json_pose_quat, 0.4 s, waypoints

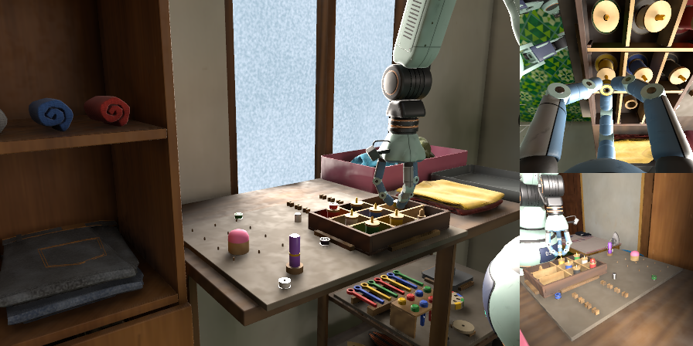R 272 -149 98, 1 -1 -100, 64 -77 2, 15, tips 0 -15 146, 13 8 146, -14 8 146. Base. Camera 1 731 366, 57 -79 -23, -81 -59 -2
{"arm": {"position": [0.272, -0.149, 0.098], "rotation": [0.007, 0.941, 0.338, 0.004], "gripper": 0.015, "thumb": [0.000, -0.015, 0.146], "index": [0.013, 0.008, 0.146], "middle": [-0.014, 0.008, 0.146]}, "base": [0.000, 0.000, 0.000]}

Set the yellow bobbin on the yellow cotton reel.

{"arm": {"position": [0.273, -0.146, 0.086], "rotation": [0.004, 0.941, 0.337, 0.001], "gripper": 0.000, "thumb": [0.000, -0.007, 0.143], "index": [0.003, 0.003, 0.141], "middle": [-0.003, 0.002, 0.140]}}
